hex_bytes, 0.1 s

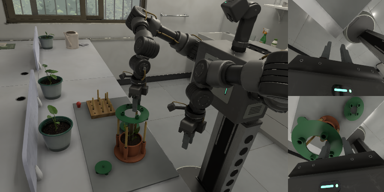R 7 531 826, 0 100 0, 29 1 96, 38. L 208 526 594, 0 100 0, 60 0 80, 30. Base. Camera 773, 4 49 87, 100 -8 0

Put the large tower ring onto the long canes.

7FA806846800800800B57800800800800800800BA9800800800
